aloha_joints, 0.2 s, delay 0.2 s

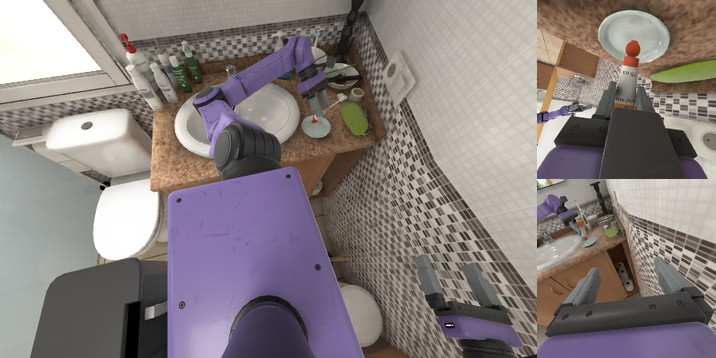R joints 103 66 58 133 85 -2 -1, 438 -36 1014, 37 88 -28, 91 -40 -5, 94. L joints -39 60 -129 94 79 108 -111, 383 514 955, 36 -63 -69, 87 50 -1, 37. Torso joints 752. Camera 65 60 1446, 10 42 -90, 97 -24 0
[-0.683, 1.042, -2.247, 1.641, 1.370, 1.888, -1.937, 0.39, 1.793, 1.147, 1.015, 2.319, 1.486, -0.039, -0.017, 1.00, 0.752]

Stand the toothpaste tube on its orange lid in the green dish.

[-0.615, 0.988, -2.341, 1.533, 1.486, 1.890, -2.091, 0.34, 1.793, 1.147, 1.014, 2.318, 1.486, -0.039, -0.016, 1.00, 0.752]
